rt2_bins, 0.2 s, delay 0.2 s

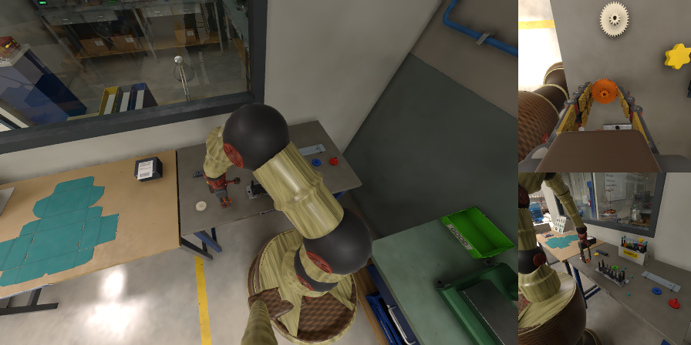R 443 226 58, 0 0 -100, 100 -3 0, 51. Base. Camera 43 175 891, 51 -17 -84, -31 -95 0

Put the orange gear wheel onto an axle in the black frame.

0 133 95 146 129 128 128 174 128 128 128
